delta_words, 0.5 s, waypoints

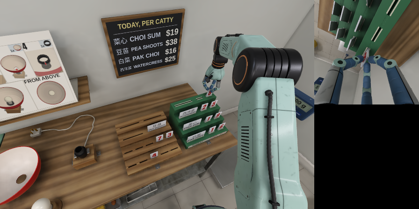R 307 531 600, 5 100 0, -34 2 94, 11, tips 0 -17 146, 11 6 146, -9 6 146. Base. Head -10 48. Camera 1535, 0 74 67, 100 0 0

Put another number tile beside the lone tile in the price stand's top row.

R left 37 up 30 near 32 open 13t500497500i507504501m492504500 E500501
